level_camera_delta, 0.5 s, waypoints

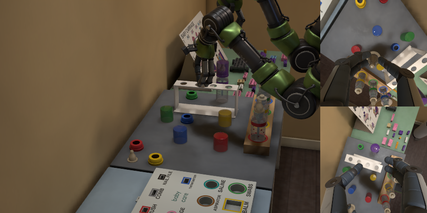R 223 488 1605, -4 91 40, 100 0 9, 50, tips 0 -34 146, 12 33 147, -12 33 147. L 113 605 1390, -10 99 -4, -34 0 94, 17, tips 0 17 145, 12 -14 146, -12 -18 147. Base. Camera 831, -2 45 89, 100 5 0

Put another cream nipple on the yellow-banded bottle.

R500500500500500500501t500500500i500500500m500500500 L698520517500513497486t500491497i500506498m500512495 B500500500
